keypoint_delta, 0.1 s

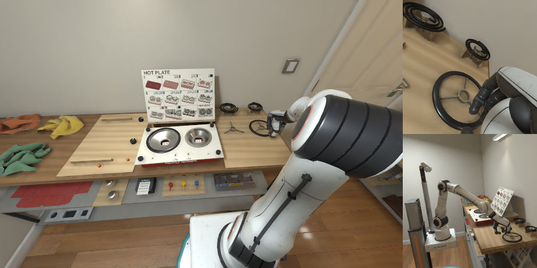R 413 572 587, 0 100 0, 15 0 99, 13, tips 24 42 155, 25 91 156, 9 62 106, -14 57 94, -30 55 85. Base. Head -5 45. Camera 621, 0 71 71, 100 0 0

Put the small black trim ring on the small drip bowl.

R497500501502500504500500495t501500500i500500500m500500500r500501499l501500500 B500500500 E500499
